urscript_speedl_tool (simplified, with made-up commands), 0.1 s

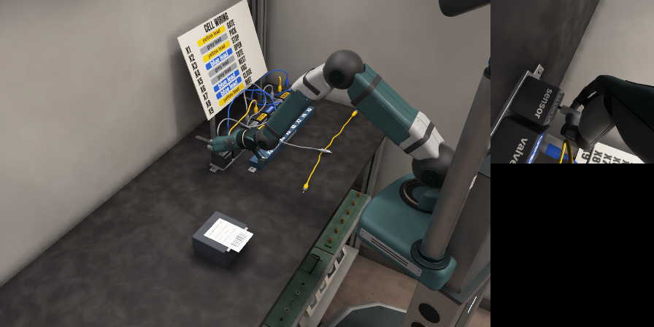R -102 941 1271, -30 45 84, -94 0 -34, 1, tips 18 35 106, 18 57 108, 7 45 63. Base. Camera 1027, 0 63 77, 100 0 0

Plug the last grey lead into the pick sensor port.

speedl(in_tool([0.034, -0.001, 0.017, 0.00, 0.00, 0.00]), a=5)
rq_move(255)
set_thumb([0.000, 0.000, 0.000])
set_index([0.000, 0.000, 0.000])
set_middle([0.000, 0.000, 0.000])
set_base([0.000, 0.000, 0.00])
